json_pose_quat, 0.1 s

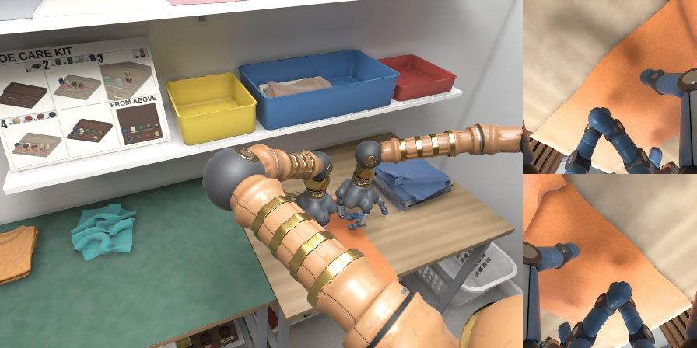R 716 -50 62, -3 5 -100, -100 0 3, 62, tips 0 -70 179, 139 0 161, 0 12 179, 21 0 142. L 715 90 63, -3 -5 -100, 100 0 -3, 62, tips 0 70 179, 139 0 161, 0 -12 179, 20 0 143. Base. Camera 79 498 920, 73 -26 -64, -33 -94 1
{"right": {"position": [0.716, -0.050, 0.062], "rotation": [0.007, -0.706, 0.708, 0.027], "gripper": 0.062, "thumb": [0.000, -0.070, 0.179], "index": [0.139, 0.000, 0.161], "middle": [0.000, 0.012, 0.179], "ring": [0.021, 0.000, 0.142]}, "left": {"position": [0.715, 0.090, 0.063], "rotation": [0.006, 0.705, 0.708, -0.029], "gripper": 0.062, "thumb": [0.000, 0.070, 0.179], "index": [0.139, 0.000, 0.161], "middle": [0.000, -0.012, 0.179], "ring": [0.020, 0.000, 0.143]}, "base": [0.000, 0.000, 0.000]}

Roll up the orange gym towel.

{"right": {"position": [0.678, -0.049, 0.061], "rotation": [0.002, -0.706, 0.708, 0.038], "index": [0.139, 0.000, 0.162], "ring": [0.020, 0.000, 0.143]}, "left": {"position": [0.676, 0.091, 0.062], "rotation": [-0.001, 0.705, 0.708, -0.037], "gripper": 0.061, "index": [0.140, 0.000, 0.161], "ring": [0.021, 0.000, 0.142]}}
